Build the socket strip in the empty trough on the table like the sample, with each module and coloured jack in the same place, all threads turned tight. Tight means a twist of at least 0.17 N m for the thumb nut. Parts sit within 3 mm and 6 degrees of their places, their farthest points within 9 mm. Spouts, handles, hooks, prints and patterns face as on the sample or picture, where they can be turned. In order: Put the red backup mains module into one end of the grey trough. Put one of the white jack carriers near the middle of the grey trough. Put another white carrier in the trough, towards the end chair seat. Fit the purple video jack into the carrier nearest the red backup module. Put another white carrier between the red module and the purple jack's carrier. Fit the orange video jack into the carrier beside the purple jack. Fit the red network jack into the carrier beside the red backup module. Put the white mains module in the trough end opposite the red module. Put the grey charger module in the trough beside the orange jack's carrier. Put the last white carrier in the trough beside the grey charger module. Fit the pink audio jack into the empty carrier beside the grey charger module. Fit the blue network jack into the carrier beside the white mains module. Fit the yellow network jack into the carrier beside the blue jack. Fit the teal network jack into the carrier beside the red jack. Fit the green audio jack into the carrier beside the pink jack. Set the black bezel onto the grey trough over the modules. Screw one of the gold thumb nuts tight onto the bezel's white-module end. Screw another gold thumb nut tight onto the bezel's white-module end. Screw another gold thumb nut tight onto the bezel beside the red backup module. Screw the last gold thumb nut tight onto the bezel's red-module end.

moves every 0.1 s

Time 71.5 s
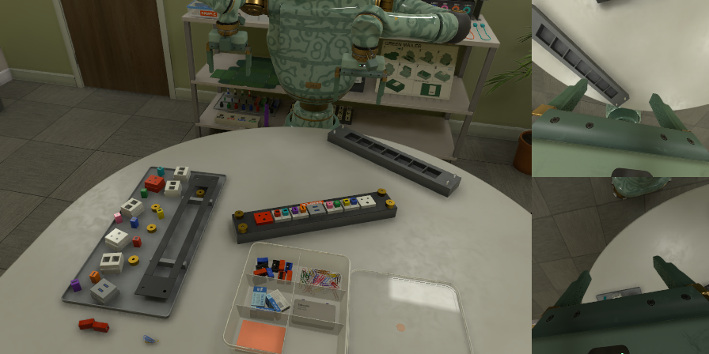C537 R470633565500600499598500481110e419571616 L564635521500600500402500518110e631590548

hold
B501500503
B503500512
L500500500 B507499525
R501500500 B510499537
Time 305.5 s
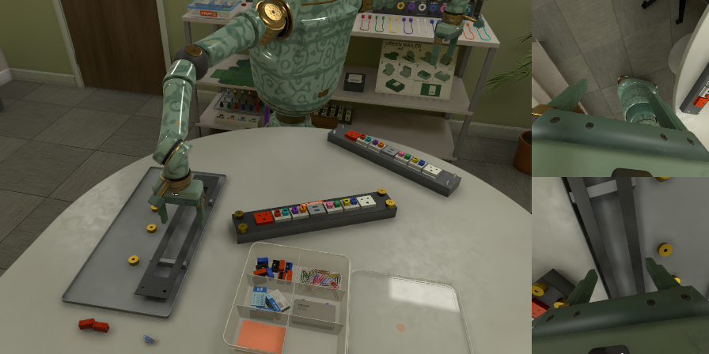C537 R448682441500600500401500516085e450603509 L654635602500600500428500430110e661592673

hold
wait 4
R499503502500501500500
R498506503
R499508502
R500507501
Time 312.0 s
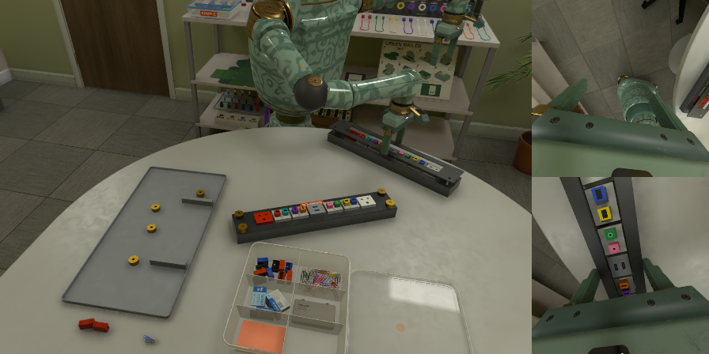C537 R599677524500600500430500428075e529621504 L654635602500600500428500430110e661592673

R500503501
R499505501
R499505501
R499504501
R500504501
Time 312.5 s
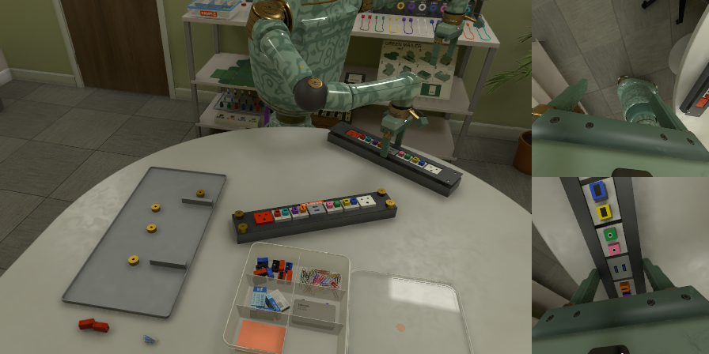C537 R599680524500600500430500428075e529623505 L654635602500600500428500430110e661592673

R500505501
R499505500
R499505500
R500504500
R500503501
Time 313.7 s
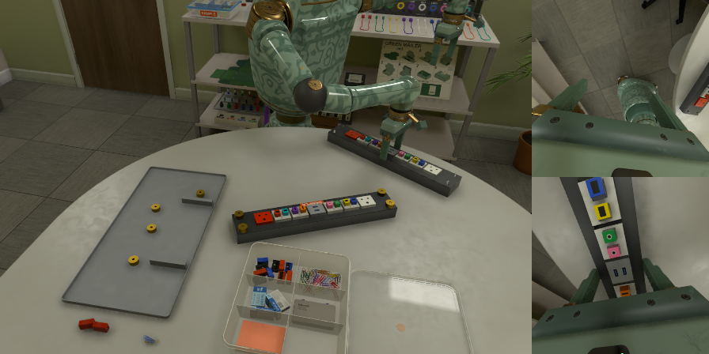C537 R599682524500600500430500428075e529624505 L654635602500600500428500430110e661592673

R500499501500500500509
hold
R499500500
R499497500
R499488500
R496479497
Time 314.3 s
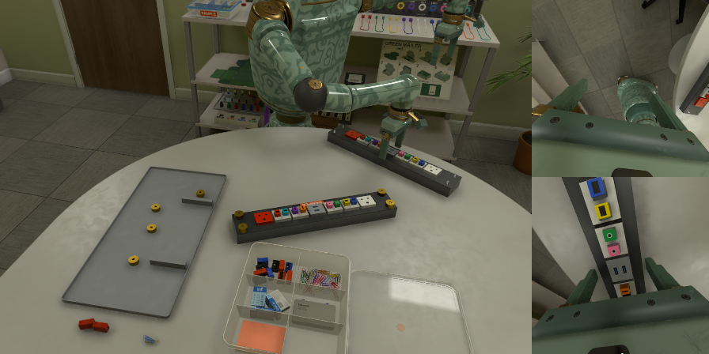C537 R599680524500600500430500428084e529623505 L654635602500600500428500430110e661592673

R483476487500499500500
R469479476500497500500
R458487468500495500500
R452495465500493500460
R449499465500490501460
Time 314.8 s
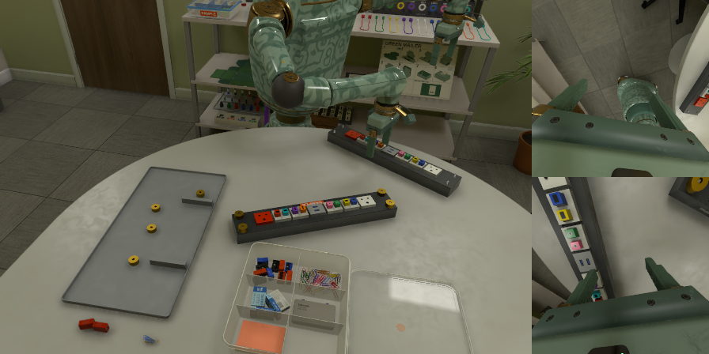C537 R582672511501600500435501424079e511616496 L654635602500600500428500430110e661592673

R448500466500488501460
R448500467500487500484
R446500468500486500500
R445500470500486501500
R445499472500487501500
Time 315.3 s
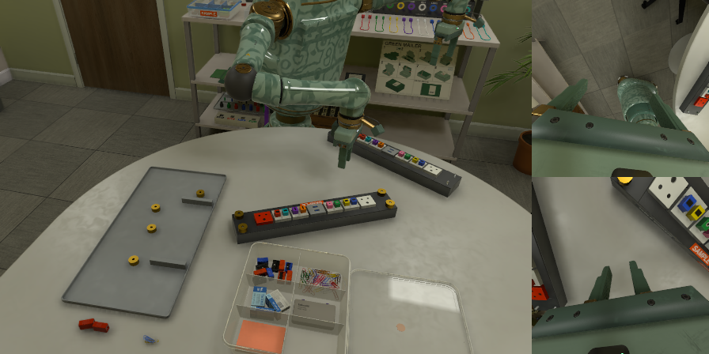C537 R554672493501600500456500410033e481609496 L654635602500600500428500430110e661592673

R445499473500487501500
R444500474500486500500
R443500475500486500500
R442499477500486501500
R441499479500486501500
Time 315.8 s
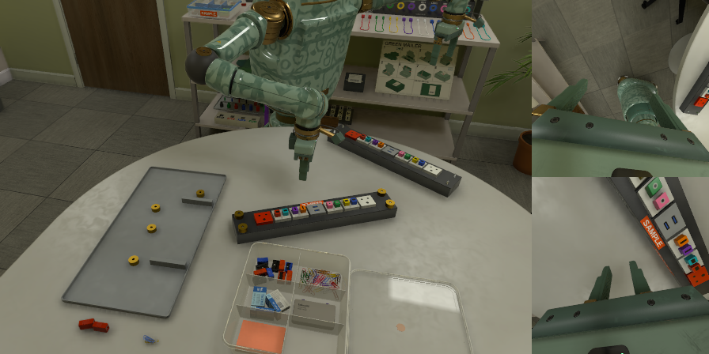C537 R523672479501600500480500402033e457602505 L654635602500600500428500430110e661592673

R442500480500487500500
R441500482500487500500
R440500483500486501500
R440500485500486501500
R440499487500486500500
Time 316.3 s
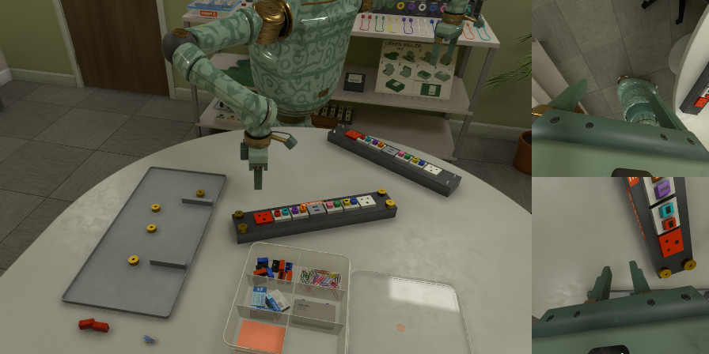C537 R491672469500600500506500400033e441594517 L654635602500600500428500430110e661592673

R439499489500486500500
R439499490500486500500
R438500491500486500500e488494516
R439500493500486500500e489496516
R439500495500486501500
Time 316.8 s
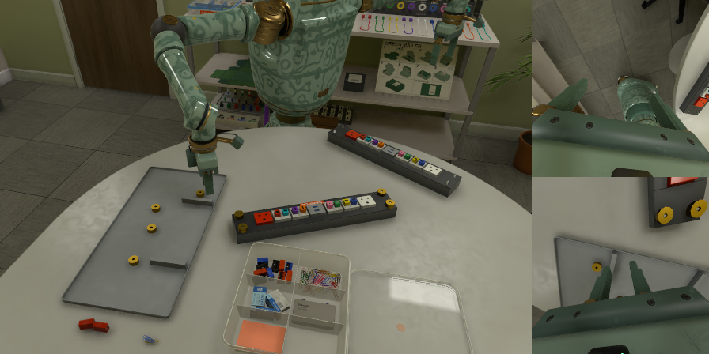C537 R458672464501600500531500405033e433589526 L654635602500600500428500430110e661592673

R438500496500487501500
R439502497500489500500
R442506499499491500500
R456518500499494501500
R472526500500496501500
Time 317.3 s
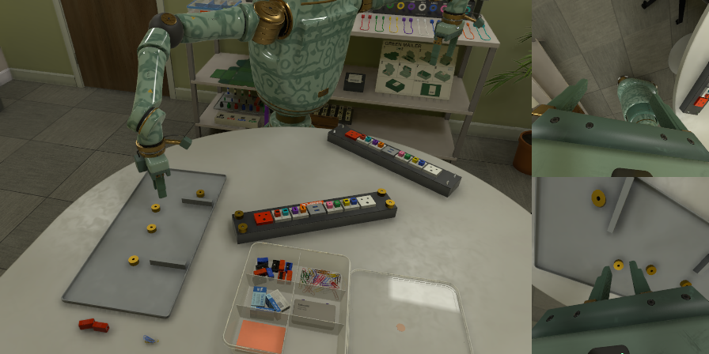C537 R428676463501600500548499412033e432589528 L654635602500600500428500430110e661592673

R486524500
R496516500
R500508501
hold
hold
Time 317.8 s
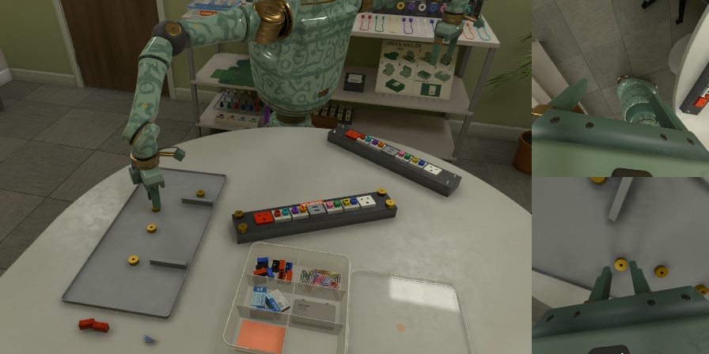C537 R424684463500600500549500413033e434592525 L654635602500600500428500430110e661592673

hold
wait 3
R500503500
R500507499
R500510499
R500512500
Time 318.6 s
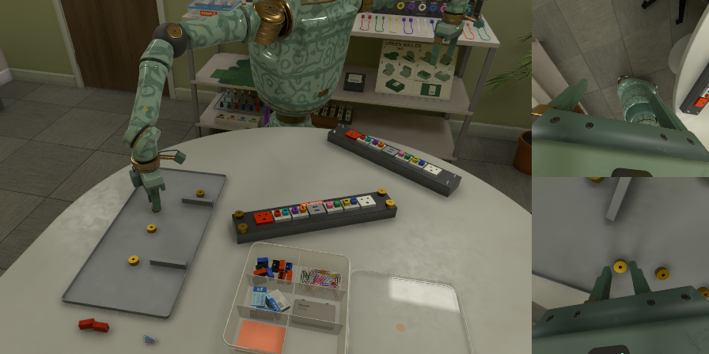C537 R425687462500600500549500413033e435594523 L654635602500600500428500430110e661592673

hold
R500502500
hold
R500500501500500500480
hold
hold
